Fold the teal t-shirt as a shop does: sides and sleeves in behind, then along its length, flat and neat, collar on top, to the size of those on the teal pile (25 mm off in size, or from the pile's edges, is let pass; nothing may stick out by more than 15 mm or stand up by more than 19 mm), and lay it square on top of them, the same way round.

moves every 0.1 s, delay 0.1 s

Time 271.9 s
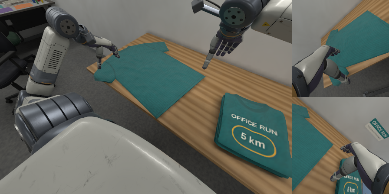C554 R562563344500600500563500578096t515488623i521606624m504606625r487607622l472604602e600521261 L452583368500600500437500422096t515512623i521394624m504394625r487393622l472396602e391588307 E539554

hold
B500503500
B500509500
B500519500
B500529500
B501538501
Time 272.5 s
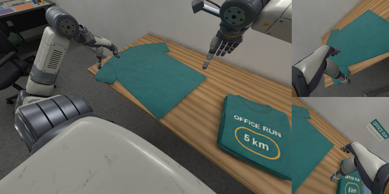C554 R561563344500600500563500578096t515488623i521606624m504606625r487607622l472604602e599521261 L452583368500600500437500422096t515512623i521394624m504394625r487393622l472396602e390588308 E539554

B501545501
B500552501
B500558501
B501563501
B501566500
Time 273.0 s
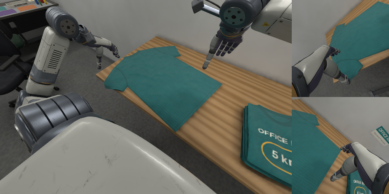C554 R561563344500600500563500578096t515488623i521606624m504606625r487607622l472604602e602521259 L452583368500600500437500422096t515512623i521394624m504394625r487393622l472396602e393588306 E539554

B501569500
B501569501
B501568501
B501567501
B501563501
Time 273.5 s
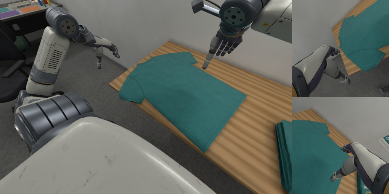C554 R562563344500600500563500578096t515488623i521606624m504606625r487607622l472604602e603521258 L452583368500600500437500422096t515512623i521394624m504394625r487393622l472396602e394588305 E539554

B501558501
B501552501
B501545500
B500537500
B500529500
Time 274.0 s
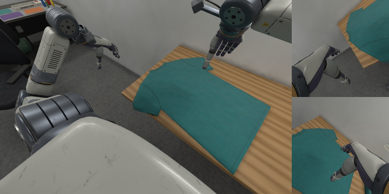C554 R562563344500600500563500578096t515488623i521606624m504606625r487607622l472604602e602521259 L452584368500600500437500422096t515512623i521394624m504394625r487393622l472396602e393588306 E539554

B501521501
B500511501
hold
hold
hold
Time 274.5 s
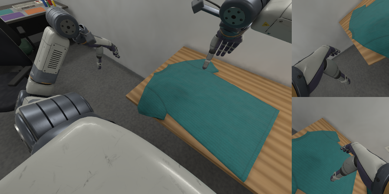C554 R562563344500600500563500578096t515488623i521606624m504606625r487607622l472604602e600521261 L452583368500600500437500422096t515512623i521394624m504394625r487393622l472396602e391588308 E539554

hold
hold
hold
hold
hold
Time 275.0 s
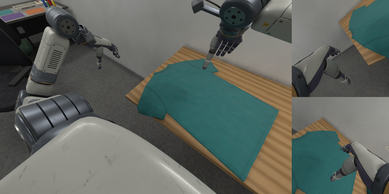C554 R562563344500600500563500578096t515488623i521606624m504606625r487607622l472604602e600521261 L452583368500600500437500422096t515512623i521394624m504394625r487393622l472396602e391588307 E539554

hold
hold
hold
R499501500500500501500
R497503499500499504500
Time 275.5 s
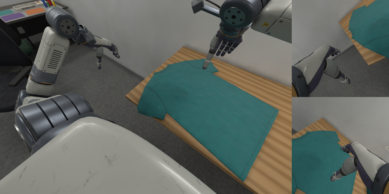C554 R561563344500600500562500578096t515488623i521606624m504606625r487607622l472604602e600521261 L452583368500600500437500422096t515512623i521394624m504394625r487393622l472396602e391588307 E539554

R493506497499499508500
R488510496498499512500e507509497
R483512494498498516500e508511497
R479512492498498521500e511515495
R475511490497498525500e514520493
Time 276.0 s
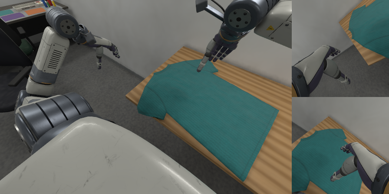C554 R554568342477597497558516580096t515488623i521606624m504606625r487607622l472604602e604527259 L452583368500600500437500422096t515512623i521394624m504394625r487393622l472396602e391588307 E539554

R472509488497499529500e515523492
R469505486496500533500e516526490
R467499484496501538500e517530488
R468491483495503541500e519532483
R472482483494504544500e518536482
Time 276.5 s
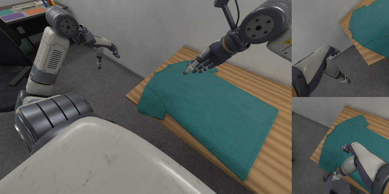C554 R538569335432573492542547578096t515488623i521606624m504606625r487607622l472604602e610537255 L452583368500600500437500422096t515512623i521394624m504394625r487393622l472396602e391588307 E539554

R478472483493506548500e518537479
R487464484492508551500e517539475
R498458486490511552500e516541471
R512453489488513553500e514541468
R528452491486514554500e512542464
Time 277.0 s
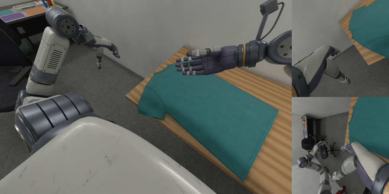C554 R530547327401489502493576564096t515488623i521606624m504606625r487607622l472604602e620559241 L452583368500600500437500422096t515512623i521394624m504394625r487393622l472396602e391589307 E539554

R544454494484515556500e510540461
R558461496482516556500e508538457
R571471498480518556500e505537455
R581485498478518555500e502534453
R587500497476518555500e500530450
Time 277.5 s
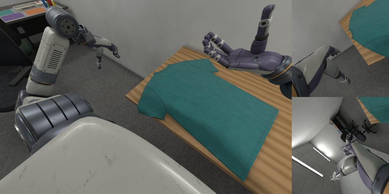C554 R562527327454421542440562551096t515488623i521606624m504606625r487607622l472604602e624576220 L452583368500600500437500422096t515512623i521394624m504394625r487393622l472396602e391588307 E539554

R588516494475518553500e498525449
R586532489473518552500e495522449
R580546484472517550500
R570557479471516548500e493511450
R557564474471515545500
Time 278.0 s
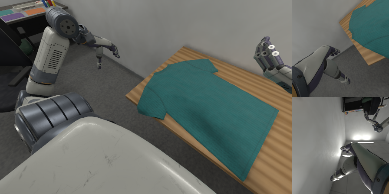C554 R602541324530441575419525553096t515488623i521606624m504606625r487607622l472604602e623584199 L452583368500600500437500422096t515512623i521394624m504394625r487393622l472396602e391589307 E539554

R543570469471513543500e491503456
R529570465471512541500e491499459
R516568462471510538500e491496463
R505564459472508536500e491494467
R495559458473507534500e492492470
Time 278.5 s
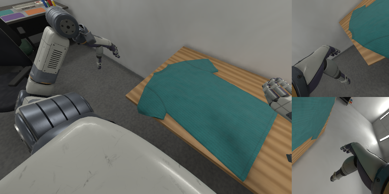C554 R620582305563525574424496565096t515488623i521606624m504606625r487607622l472604602e618584174 L452583368500600500437500422096t515512623i521394624m504394625r487393622l472396602e391588307 E539554

R487552457474506531500e493490474
R481546456475505528500e494488476
R476539457476503526500e495488479
R473533458477502524500e495489482
R472526460478501522500e496488485
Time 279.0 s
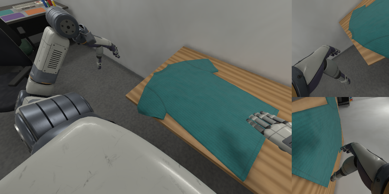C554 R610606282542577547433491574096t515488623i521606624m504606625r487607622l472604602e615578162 L452583368500600500437500422096t515512623i521394624m504394625r487393622l472396602e391588307 E539554

R473520462480501519500e497488487
R474515465482500517500e498488489
R476512469484499514500e498491491
R479508473486499512500e499491494
R482505477488499510500e499493495
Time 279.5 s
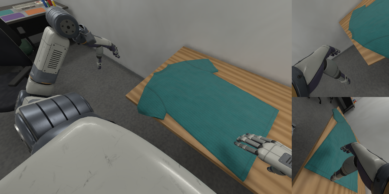C554 R596614264518596521435495576096t515488623i521606624m504606625r487607622l472604602e614572157 L452583368500600500437500422096t515512623i521394624m504394625r487393622l472396602e391588307 E539554

R486503482491500508500e499494496
R490502487493500506500
R494501492
R497501497498499501500
hold
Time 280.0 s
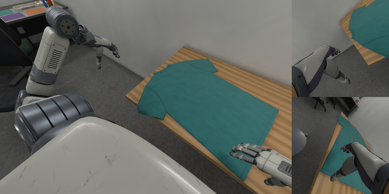C554 R591615258509599511435498576096t515488623i521606624m504606625r487607622l472604602e613570155 L452583368500600500437500422096t515512623i521394624m504394625r487393622l472396602e391588307 E539554

R500500500
hold
hold
R500502500t500509501i500491501m500491500r500491500l500493504 L507506494501507500500t500491501i500509501m500509500r500510500l500507504
R500504500t500512501i500488501m500488500r500488500l500491505 L515511489502514500500t500489501i500512501m500512500r500512500l500509505
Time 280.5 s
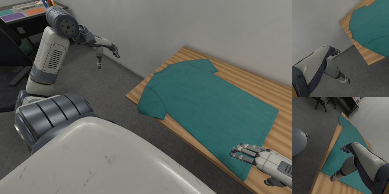C554 R591615258509599511434498575096t515490624i521603625m504604625r488605622l472603603e613570155 L453584367500600500435500424096t515510624i521397625m504396625r487395622l472397603e391589307 E539554

R500506500t500513501i500487501m500488500r500488500l500491504 L519515485502517500500t500487501i500513501m500512500r500512500l501509504
R500506500t500512500i500489500m500488500r500488500l501490504 L519515485502518500500t500488500i500511500m500512500r500512500l501510504
R500506500t500512500i500489500m500488500r500488500l501492503 L519515485502518499500t500488500i500511500m500512500r500512500l500508503
R500505500t500512500i500490500m500488500r500488500l500490502 L519515485502518499500t500488500i500510500m500512500r500512500l500510502
R500505500501500500500t500502500i500501500m500499500r500495500l500494500 L519515485502518500500t500498500i500499500m500501500r500505500l500506500
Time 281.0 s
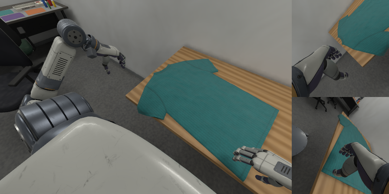C554 R591618258509599511434498575058t515510624i521583626m504584625r488584622l473587610e613571155 L462591360501600504415503447059t515490624i521417626m504416625r488416622l472413610e392593304 E539554

R501505499t500511500i500496500m500498500r500495500l500494499 L519515486502518500500t500489500i500504500m500502500r500505500l500506499
R501506499t500503500i500496500m500495500r500496500l500498499 L519514486502517500500t500497500i500504500m500505500r500504500l500502500
R500506500t500503500i500496500m500495500l500497500 L519514486502517499500t500497500i500504500m500505500l500503500
R500506500t500499500m500498500 L519515485502518499500t500501500m500501500
R500505500t501515498i500493499m500497499 L519515485502518500500t501485498i500507499m500503499
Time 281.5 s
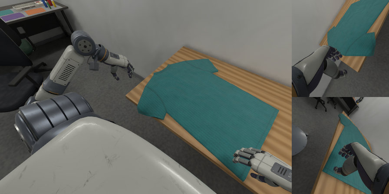C554 R591621257509599512434497575049t515516625i521580626m504579625r488578622l473581609e612572154 L472599353503600507403505475049t515485625i521420626m504421625r488422622l473420609e393595303 E539554

R500505500500501499500t500500499i500499500m500499500 L518515486502517500500t500500499i500501500m500501500
R500505500t500509498i500494499m500496499 L518515486502517500500t500491498i500506499m500505499
R500506499501500500500t499493501i500501500m500500501 L518515486502518499500t499507500i500499500m500501500
R500506499i500501500 L518514485502518500500t500505501i500499500
R500505500m500501500 L519514485502518500500
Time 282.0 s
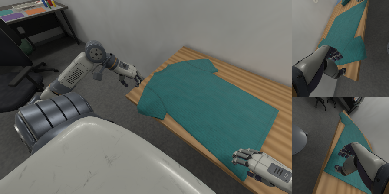C554 R592624257510599512435497576043t515519624i521576625m504577626r488578622l473580609e612572154 L481606346506599510400505506042t515481624i521424625m504424625r488422622l472420609e394595305 E539554

R500505500 L519515485502518500500
R500505500 L517516487502517499500
R500506500500500499500 L516516488502517499500
R500506500 L514518490502515500500
R500506499 L511520491502514501500
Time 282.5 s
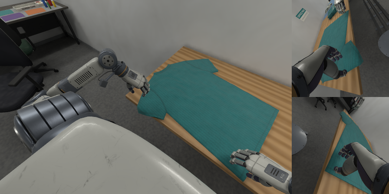C554 R592626257511599513435497576045t515517625i521577625m504577625r488578622l473580609e611574154 L490614339509599511406504535046t515484624i521423625m504423625r488422622l472420609e396593311 E539554

R500505499 L509521493502513501500
R500505500501500500500 L507521494502512500500
R500505500 L507522494502512500500
R500506500 L506523494502512500500
R500506500 L507523494502513501500
